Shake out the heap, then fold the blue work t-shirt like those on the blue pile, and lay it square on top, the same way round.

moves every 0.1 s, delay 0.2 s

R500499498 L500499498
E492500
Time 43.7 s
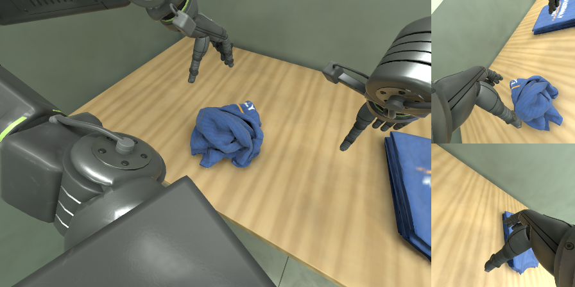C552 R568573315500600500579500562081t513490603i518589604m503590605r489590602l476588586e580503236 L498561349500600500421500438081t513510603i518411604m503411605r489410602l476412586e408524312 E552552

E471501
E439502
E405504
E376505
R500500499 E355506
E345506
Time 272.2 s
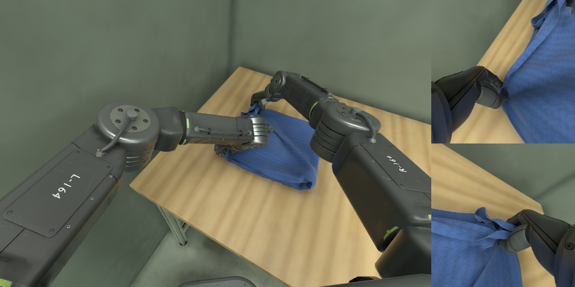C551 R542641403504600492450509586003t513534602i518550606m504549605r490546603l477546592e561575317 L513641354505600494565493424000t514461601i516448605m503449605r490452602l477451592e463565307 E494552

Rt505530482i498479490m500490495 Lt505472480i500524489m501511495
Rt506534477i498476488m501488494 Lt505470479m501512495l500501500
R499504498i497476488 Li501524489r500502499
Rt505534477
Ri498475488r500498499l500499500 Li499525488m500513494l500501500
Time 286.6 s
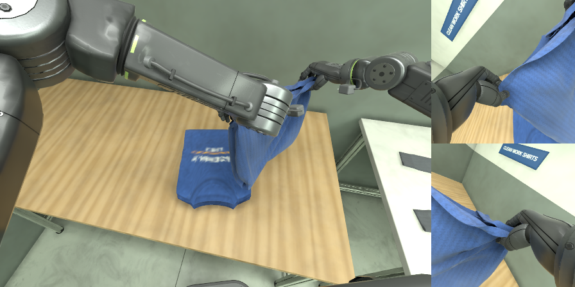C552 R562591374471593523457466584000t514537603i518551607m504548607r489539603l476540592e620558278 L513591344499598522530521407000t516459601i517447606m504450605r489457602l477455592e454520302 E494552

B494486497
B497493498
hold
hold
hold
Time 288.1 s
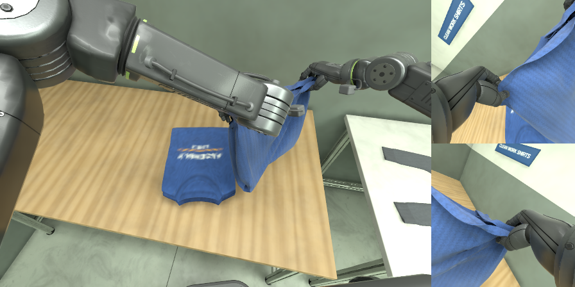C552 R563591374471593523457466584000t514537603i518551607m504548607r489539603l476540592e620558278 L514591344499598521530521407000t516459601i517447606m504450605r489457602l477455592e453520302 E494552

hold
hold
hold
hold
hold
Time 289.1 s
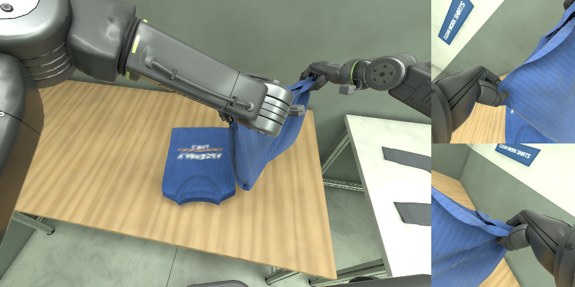C552 R563591374471593523457466584000t514537603i518551607m504548607r489539603l476540592e620558278 L514591344499598521530521407000t516459601i517447606m504450605r489457602l477455592e453520302 E494552

hold
L498499499
R497498501 L496499502501500500500
R494498503501501500500 L492498507501501501500e494504502
R491498507502502501500 L488498513502501501500e489508504
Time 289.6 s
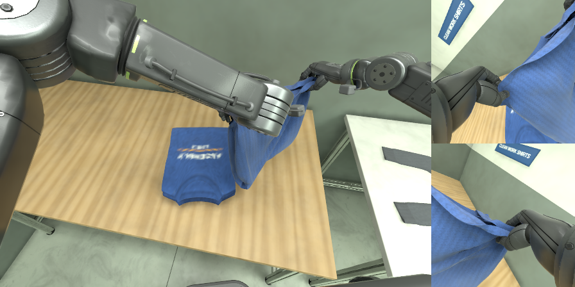C552 R563591374471593523457466584000t514537603i518551607m504548607r489539603l476540592e620558278 L514591344499598522530521407000t516459601i517447606m504450605r489457602l477455592e453520302 E494552

R488498510502503501500 L484498518503502502500e485509505
R485498513503503501500 L480498522504502502500e487503502
R484498515503503501500 L478498525505503503500e491495498
R483498516503504501500 L477497526505503503500e492493497
R483498516503504501500 L477497527505503503500e490496498
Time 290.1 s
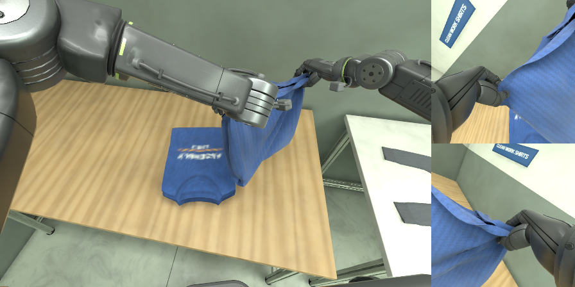C552 R559591378470592526460464584000t514537603i518551607m504548607r489539603l476540592e618559281 L509591351497597525528525407000t516459601i517447606m504450605r489457602l477455592e449522303 E494552

R482498516504504501500 L477497527505503503500e488500500
R482498516504504501500 L476498527505503503500
R482498516504504501500 L477499527505503502500e485509503
R481498516503504502500 L477499528505503502500e485511504
R481499516503503502500 L477499528505503502500e485512504
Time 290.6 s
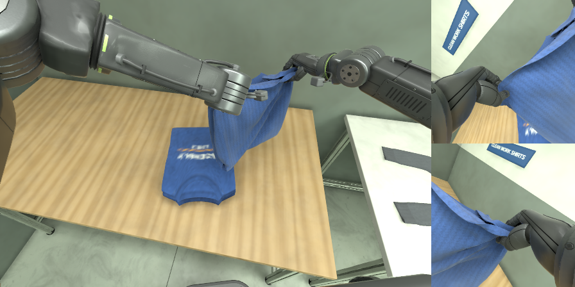C552 R552590385470590531465459584000t514537603i518551607m504548607r489539603l476540592e613560288 L500590363494595531522532408000t516459601i517447606m504450605r489457602l477455592e444520303 E494552

R481499516503503501500 L477499528505502503500e484514504
R481499517503503501500 L477499527505502502500e482519505
R480499517503503501500 L477499527505502502500e480523505
R480499517503503501500 L476500527505502501500e481525505
R480500516503503501500 L476501527505502501500e481526504
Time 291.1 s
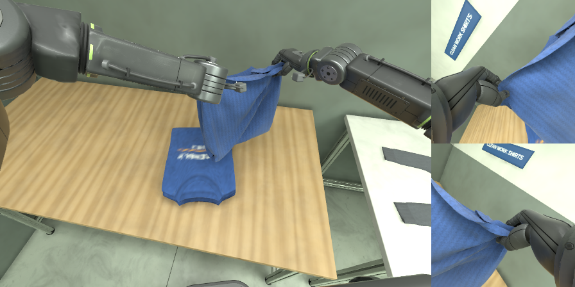C552 R545590393470588536469456584000t514537603i518551607m504548607r489539603l476540592e608563294 L491590375492592538518538409000t516459601i517447606m504450605r489457602l477455592e438525304 E494552

R479500516503503501500 L475501528505502501500e482526503
R479500516503503500500 L476500527504502502500
R479501517504504500500 L476501527504502502500
R479501517 L476500527504502502500
R479501517503503501500 L477501527505502501500
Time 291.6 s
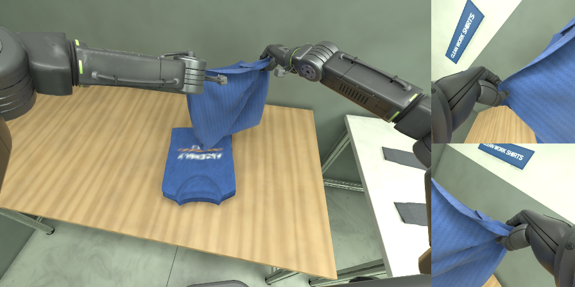C552 R537591401470587540473452584000t514537603i518551607m504548607r489539603l476540592e600565301 L481591388491590543514544411000t516459601i517447606m504450605r489457602l477455592e430535305 E494552

R479500517503503501500 L477501528505502501500
R479501517503503501500 L477502528505501501500
R479502517504503501500 L477502528504501501500
R479502517503503501500 L478502527504502501500
R479503517503503501500 L479502527504502502500
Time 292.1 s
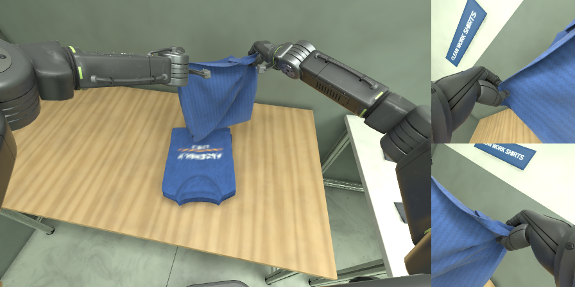C552 R529592409471585545477449583000t514537603i518551607m504548607r489539603l476540592e590568307 L472591400490587548511549414000t516459601i517447606m504450605r489457602l477455592e428540306 E494552

R480503516503503500500 L480503527505502502500
R481505516504504500500 L480504527505502501500
R482507517504504501500 L481507527505501501500
R482509517504504501500 L481509527505501501500
R483511516503503501500 L483511525504501501500
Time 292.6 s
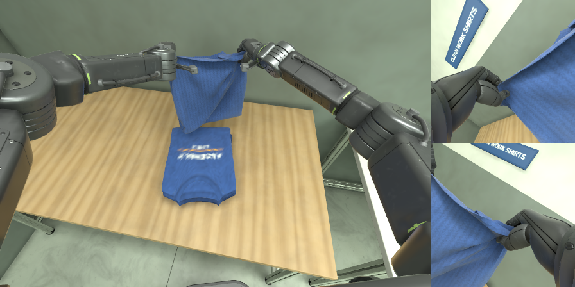C552 R521594417472583549481445581000t514537603i518551607m504548607r489539603l476540592e579571312 L464593412490584553507554416000t516458601i517447606m504450605r489457602l477455592e430546307 E494552

R484511514503503500500 L485511523504501501500
R487509511 L489510518504501500500
R491507508502502500500 L492507512
R495503504 L495503505503501500500
hold
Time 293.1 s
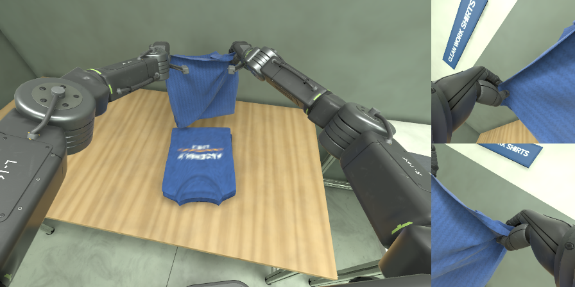C552 R514598424473580553484442580000t514537603i518551607m504548607r489539603l476540592e566573315 L457598423489582557505558418000t517458601i517447606m504450605r489457602l477455592e440556308 E494552

hold
L500498496
hold
hold
hold
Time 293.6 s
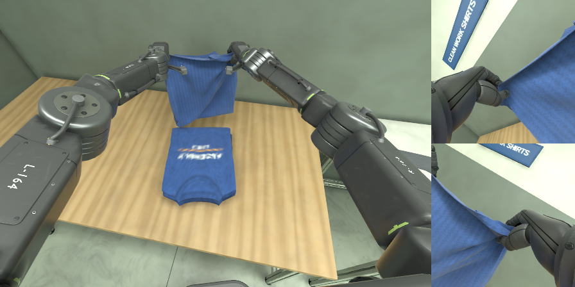C552 R513599425474580554485441580000t514537603i518551607m504548607r489539603l476540592e562574315 L456599425490580558505559419000t517458601i517447606m504450605r489457602l477455592e445561308 E494552

hold
hold
R500499496
R500499495
hold
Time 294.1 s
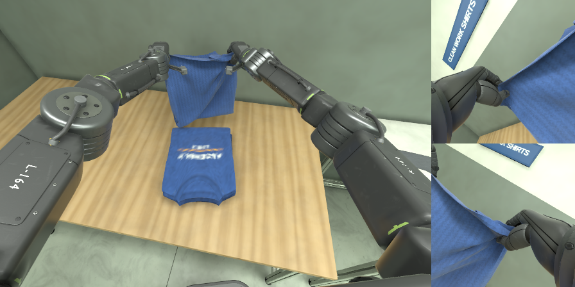C552 R513599425474580554485441580000t514537603i518551607m504548607r489539603l476540592e562574315 L456599425490580559505559420000t517458601i517447606m504450605r489457602l477455592e445561308 E494552

hold
hold
hold
hold
hold
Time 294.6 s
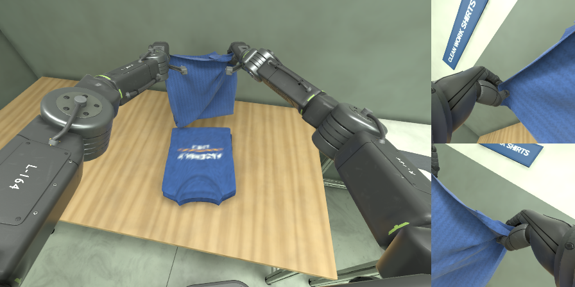C552 R514599425474580554485441580000t514537603i518551607m504548607r489539603l476540592e563574315 L456599425490580559505559420000t517458601i517447606m504450605r489457602l477455592e445561308 E494552

hold
B507500500
B516501500
B523502500
B522502500
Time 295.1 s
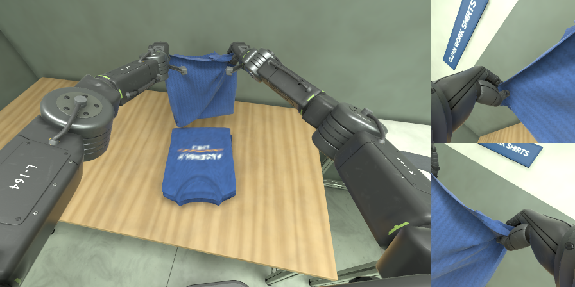C551 R513598426474580554485441579000t514537603i518551607m504548607r489539603l476540592e562574317 L456598426490580559505560420000t517458601i517447606m504450605r489457602l477455592e445561310 E494552

B514501500
L500497495500500500500
hold
hold
hold
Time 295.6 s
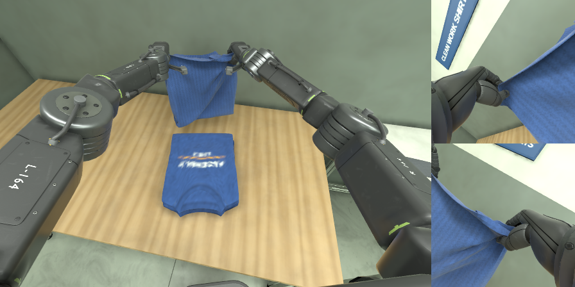C552 R514600424474580554485442580000t514537603i518551607m504548607r489539603l476540592e564574313 L457600425490581558505559419000t517458601i517447606m504450605r489457602l477455592e446560306 E494552

hold
hold
hold
hold
hold
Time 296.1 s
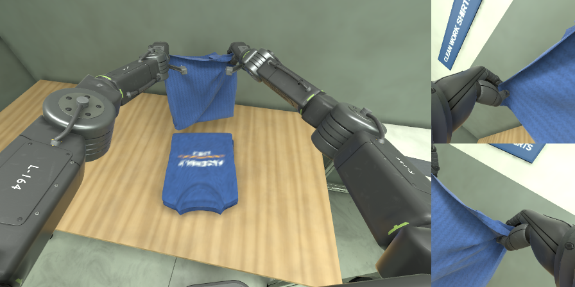C552 R514599425474580554485442580000t514537603i518551607m504548607r489539603l476540592e563574315 L456599425490581558505559419000t517458601i517447606m504450605r489457602l477455592e446561308 E494552

hold
hold
hold
hold
R499502497 L499501495
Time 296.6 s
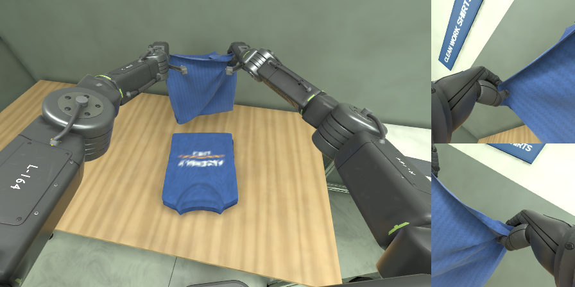C552 R514599425474580554485441580000t514537603i518551607m504548607r489539603l476540592e563574315 L456599425490581558505559419000t517458601i517447606m504450605r489457602l477455592e446561309 E494552

R499505496 L499504493
R498511495501500500500 L498509491501500500500
R497515495 L497513490
R496519494502500500500 L495516489502500500500
R496521492 L495518488
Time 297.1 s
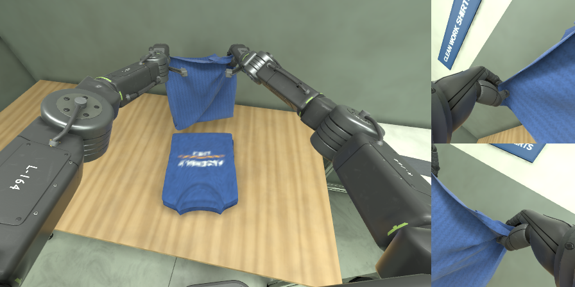C552 R513601425474580554485441579000t514537603i518551607m504548607r489539603l476540592e562575315 L456601425490580559505559420000t517458601i517447606m504450605r489457602l477455592e445561308 E494552

R497522488 L496518486
R499521485501500500500 L499518484
R500519482 L500515481
R501515481501500499500 L501513479
R500511479501499499500 L500509478500500499500
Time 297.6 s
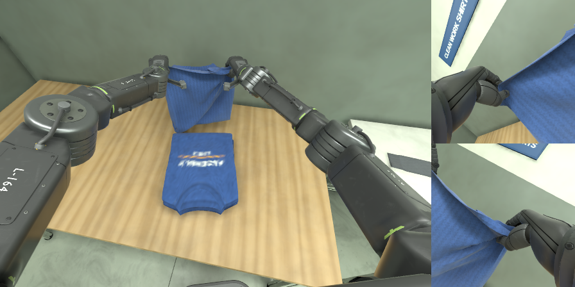C552 R512610421474579556485440578000t514537603i518551607m504548607r489539603l476540592e562582312 L455609421489579560505560421000t517458601i517447606m504450605r489457602l477455592e438563307 E494552

R500508477 L500507476e479496496
R500506475501499500500 L499505474e478494496
R501505473 L500504473e479493495
R501504472501499499500 L500503472501500500500e479496494
R500504473501499499500 L500504472e481497494
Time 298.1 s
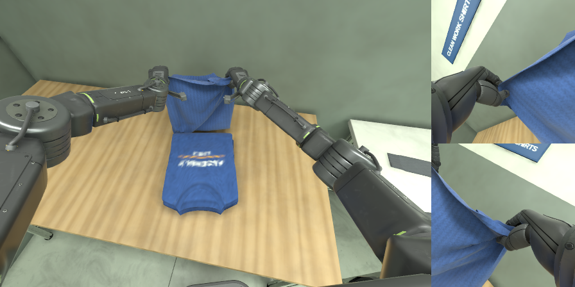C552 R512615412474579556484439578000t514537603i518551607m504549607r489539603l476540592e569593305 L455613411490579560505561421000t517458601i517447606m504450605r489457602l477455592e426561305 E494552

R500505474 L500505473
R500506475501500499500 L500506474500500499500
R500507475501500499500 L500506475
R500507475 L499507476
R500507475501499500500 L500508476
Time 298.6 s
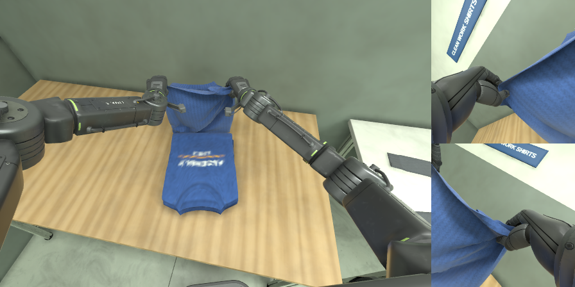C552 R512617403475578557482438577000t514537603i518551607m504549607r489539603l476540592e574598300 L455615401490579561506562421000t517458601i517447606m504450605r489457602l477455592e419560303 E494552

R500507476501499500500 L500508476
R500506478501499499500e509507488 L500508477e491503495
R500506480501499499500 L500508479501500499500e493503496
R500506483 L500507483
R501504487 L500505487
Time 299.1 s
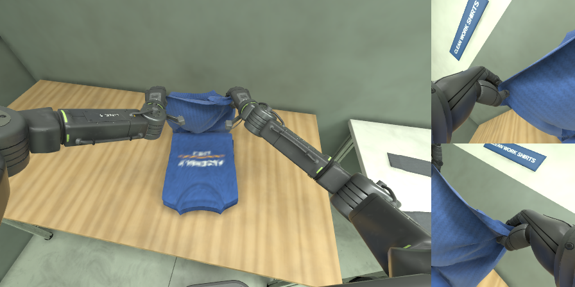C552 R512621393475578558481438576000t514537603i518551607m504549607r489539603l476540592e578604293 L455619391491579561506562422000t517458601i517447606m504450605r489457602l477455592e412562300 E494552

R500502491 L500502492
hold
hold
hold
R500499499
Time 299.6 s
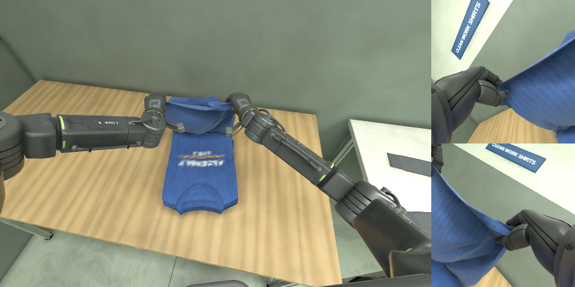C552 R512622389475578558481437576000t514537603i518551607m504549607r489539603l476540592e580605291 L455620388491578561506562422000t517458601i517447606m504450605r489457602l477455592e411562299 E494552

hold
R501499500
L501499498
R500499500
R500499500
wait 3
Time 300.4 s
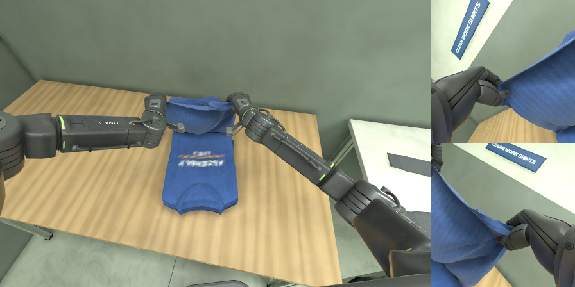C552 R513622390475578558480437576000t514537603i518551607m504549607r489539603l476540592e579605291 L456620388491578561507562422000t517458601i517447606m504450605r489457602l477455592e411562299 E494552

R500501495501500500500 L500500495
R500503492 L500503492
R500507486 L500507487
R500509483501500499500 L500510484
R501512479 L500512480500501500500
R501514477 L500514478
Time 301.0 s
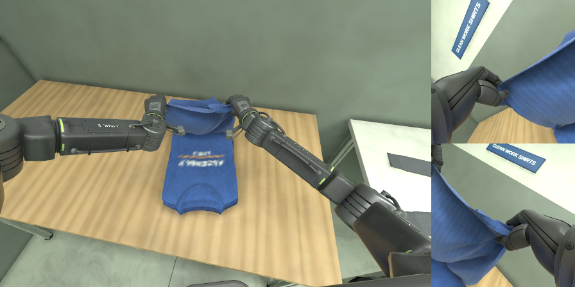C552 R513624388475577558480437575000t514537603i518551607m504549607r489539603l476540592e580606290 L456622386491578561506562422000t517458601i517447606m504450605r489457602l477455592e410563299 E494552

R501516476501499500500 L500515477e496508496
R500516476 L500516477e497510496
R500516476501499499500 L500517477501500500500e497509496
R501516476501500499500 L500517477
R501516476501500499500 L500517477
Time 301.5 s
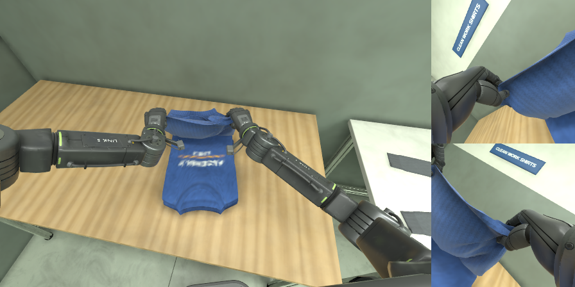C552 R513630379475577559479436574000t514537603i518551607m504549607r489539603l476540592e581611282 L456628377492578562506562422000t517458601i517447606m504450605r489457602l477455592e408566297 E494552

R500517477 L500517477
R500517477501499499500 L500517477e493519489
R500517477 L500518477e493521488
R500517477501499499500 L499518477500500499500e493523486
R500517478e499508480 L500518477e494523486
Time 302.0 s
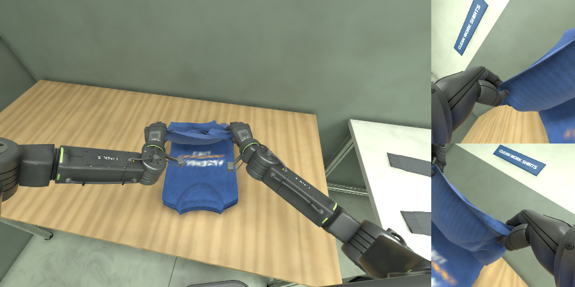C552 R513638369476576560477436573000t514537603i518551607m504549607r489539603l476540592e582617271 L456636367492578562506563422000t517458601i517447606m504450605r489457602l477455592e405574293 E494552

R500517478501500500500e498508480 L500518477501500499500e495521486
R500517478 L500518478e496522486
R500518478501500500500 L500518478e496522485
R501518478501499499500 L500518478501501500500e496524482
R501518479 L500519478e496524481
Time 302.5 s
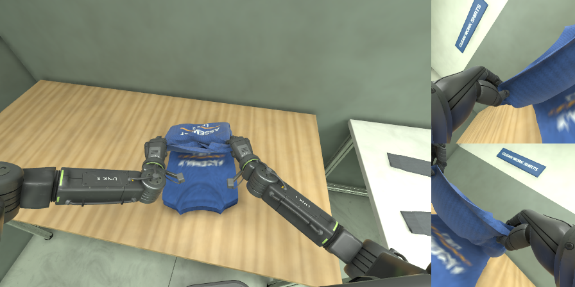C552 R513645360476576561477435572000t514537603i518551607m504549607r489539603l476540592e581620262 L456644359493578563507563423000t517458601i517447606m504450605r489457602l477455592e403583287 E494552

R501518479501499499500 L500519479e498524481
R500519480 L500520480e499524480
R500519480 L500520480e500524479
R500518482501500500500 L500520481501500499500e500523479
R500517483 L500518483e501521481
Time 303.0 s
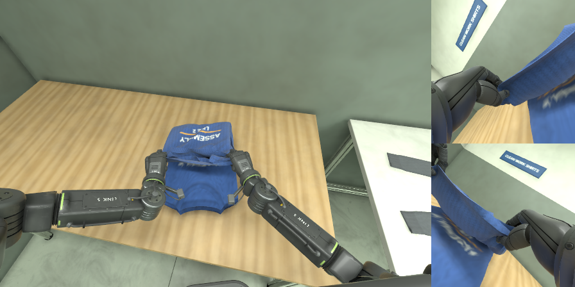C552 R513652353476575561475434571000t514537603i518551607m504548607r489539603l476540592e579623255 L456652351493577563506563423000t517458601i517447606m504450605r489457602l477455592e402591281 E494552

R501514486501500499500 L500514486e501517484
R500511489 L501511489e501513487
hold
R500503497
hold
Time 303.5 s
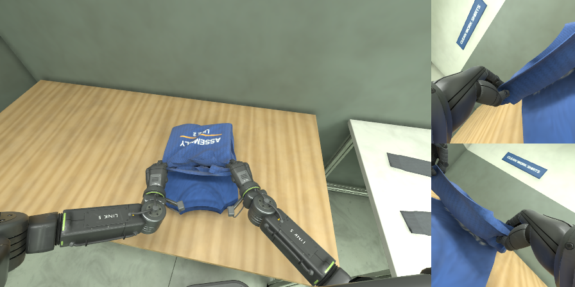C552 R513659347476575562475434571000t514537603i518551607m504548607r489539603l476540592e574626246 L456658346494577564507564423000t517458601i517447606m504450605r489457602l477455592e402598273 E494552

hold
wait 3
R501501497 L500501497
R501503495 L500504495e501505494
R501505493 L501507493e501509490
R501507491501501500500 L501509490e502510489
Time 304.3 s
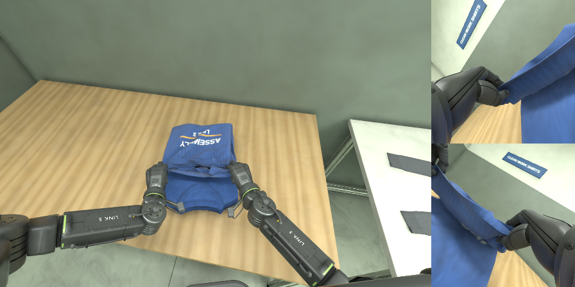C552 R513659347477575562475434571000t514537603i518551607m504548607r489539603l476540592e573626245 L456659345494577564507564423000t517458601i517447606m504450605r489457602l477455592e402599272 E494552

R501509489 L501510488e502509490
R502511486501501500500e482503479 L501511487
R501511485e486502482 L501512486500501500500
R501511485e491501484 L502511485e502508489
R502511484e497499488 L502511484500501500500e501509487
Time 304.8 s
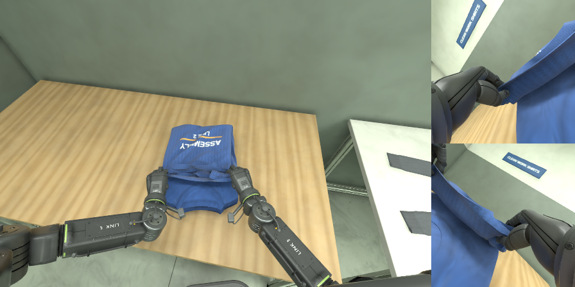C552 R514663344477575563475433570000t514537603i518551607m504548607r489539603l476540592e568627239 L456663342494577564507564423000t517458601i517447606m504450605r489457602l477455592e402603269 E494552

R502510484e504498492 L502509484e501510485
R502509483e510497495 L501509484501501500500e500509486
R502508484e512497497 L501508483e500508486
R501507484 L501508484e500507486
R501506485 L501506485500501500500e499506487
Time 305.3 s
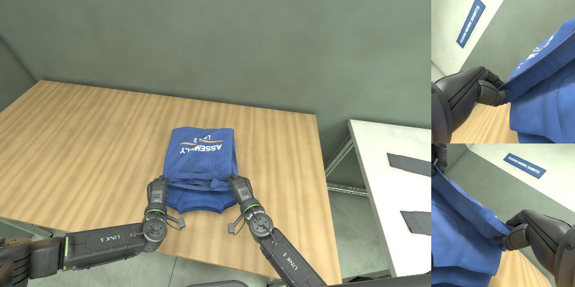C552 R514667338477574563475433570000t514537603i518551607m504549607r489539603l476540592e568627234 L457667336495577564506564423000t517458601i517447606m504450605r489457602l477455592e403607264 E494552

R501505487 L500505487
R501504489 L500503489
L500502493
hold
hold
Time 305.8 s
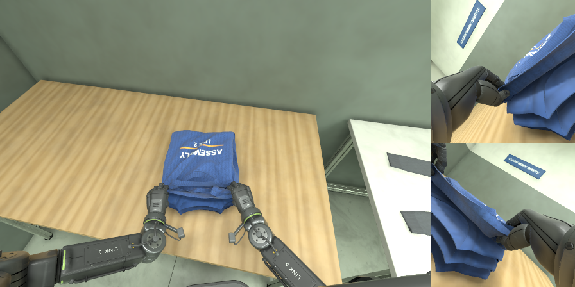C551 R514670332477574563475433570000t514537603i518551607m504549607r489539603l476540592e572625232 L457670330495577564505564424000t517458601i517447606m504450605r489457602l477455592e402609259 E494552

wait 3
R501502497 L500503498
R501505495501500499500 L499506496
R502507494 L499508495
R503507494t505536475 L499507494t503471479
R503506495t503528484i498475489m500487493r500501499l500502500 L499506495t501479486i500523490m500510495r500499500l500498500
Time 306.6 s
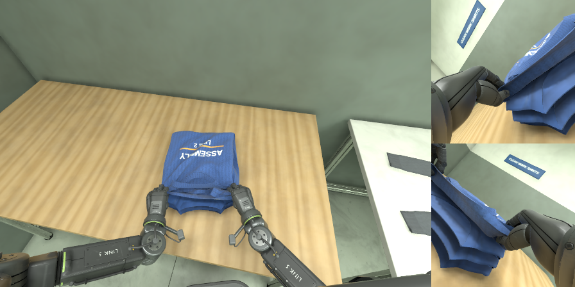C552 R514671331478574563475433570000t514537603i518551607m504549607r489540603l476540592e573625233 L456671329495576564505564424000t517458601i517447606m504450605r489457602l477455592e403609258 E494552

Rt500510496i499486495m500493496r500505500l500505500 Lt498497498i500512496m500504498r500495500l499495500
Rt499491501i499499498m500503498r500511499l500513500 L499503497t496513503i501502499m500498500r500493499l500493500
R502503498t499494502i499494498m501498498r501506499l501505500 L499502498t496513503i501503499m500499500r500494500l500494500
R502502498t498487502i499498498m501503498r501508499l500506500 L499501498t496518502i501497499m500494500r500491500l500492500
R501501497i500497498m501501499r500503500l500503500 L500501498t496514502i501500499m500498500r500496500l500496500
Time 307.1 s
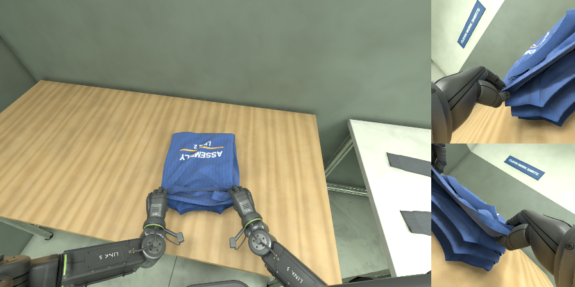C551 R515672330478574564475432569003t514536603i518553607m503550606r489547602l476548592e575625234 L456673328496576564505565424004t515464602i517447606m504449605r489451602l477450592e403610258 E494552

R501501496t498483500i500504497m501507499r500507500l500507500 L500501497t497520502i501494500m500493500r500493500l500493500
R500501495t498487501i500501498m500502500r500501500l500504500 L500501495t497518502i500497500m500498500r500497500l500497500
R501501492t498481501i500507499m500507501r500506500l500507500 L500501492t497524501i499494500m500494500r500494500l500493500
R500501489t499481502l500506500 L500501489i499498500m500498500r500497500l500497500e498502491
R501501485t499476501i500508501m500507500r500508500l500508500 L500502485t498526501i500496500m500496500r500496500l500496500e498503487
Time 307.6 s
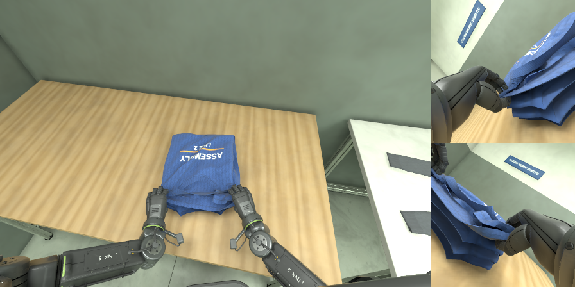C551 R515672329478574564475433569012t513529603i517553604m504554605r490554602l477555592e575625233 L456672327496577564505564424017t513473603i518443605m503443605r489443602l477441592e403610257 E494552

R500501483t500475501 L500502482t498525501e497504483
R500501480t500475501i500503501 L500502480t498526501l500498500e497504480
R500502479499500500500t500483502i500501501m500499500r500499500l500499500 L501500480500501499500t501509501e497504478
R500499479498501500500t501511500i500496500m500496500r500494500l500495500 L501497479498501499500t502490501e495502477
R500496479496502499500t503535494i500488497m500493498 L500495479497502499500t502484501e492498481
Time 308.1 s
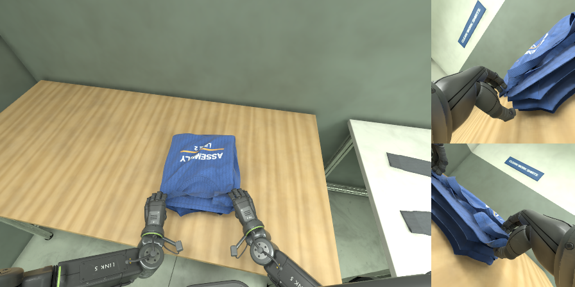C551 R516672324478574563475433570037t512512604i518562605m504561605r489562602l476564592e576623229 L456673322495577564505564423046t510497604i518438605m503438605r489438602l477437592e402611252 E494552

R500492479495503498500t505546484i499480494m500490497 L500492480495502500500t501487500
R499489481495503498500t504535484i499482494m500490497r500497500l501496500 L500489481495502500500
R500484484495503498500t501513495i500491498r500495500l501494500e478493465 L500484485494502500500
R500481488495503499500t500502501i500494499m500496500r500494500l500494500e483493472 L500481488495502500500
R501484492t499496503i501496500m500498501r500495500l500495500e490494482 L501485493496501500500
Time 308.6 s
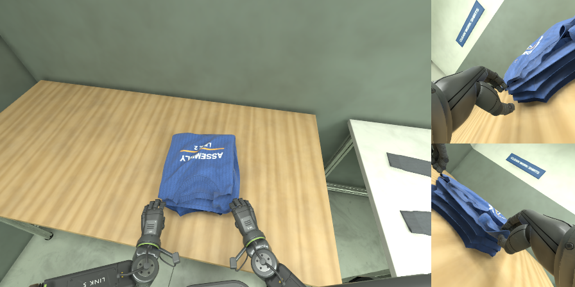C551 R515670315481578559476438574000t514541597i517551603m504552603r489555602l477557592e572621216 L456670313498580559503559420033t513484604i518438605m503438605r489438602l477436592e397609244 E494552

R501490496498501499500t499494504i500497500r500496500l500496500
Rt499493503m500497500r500496500l500496500 L501497499
Rt499495502i500499500l500497500
Rt499496501r500497500l500497500
Rt500497501
